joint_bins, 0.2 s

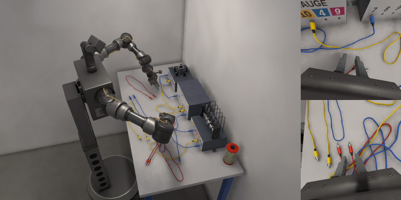R joints 88 62 -122 121 -38 -1 -127, 387 -282 62, 1 46 -89, 100 -2 0, 26. L joints 94 28 -123 100 -39 -16 -56, 589 168 82, 35 -22 -91, -55 -83 -1, 26. Torso joints 937. Base. Camera -83 -1320 1413, 27 69 -67, 91 -41 -4

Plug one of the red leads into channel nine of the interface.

127 128 128 127 129 128 127 60 128 135 121 132 142 136 96 60 130 128 128 128
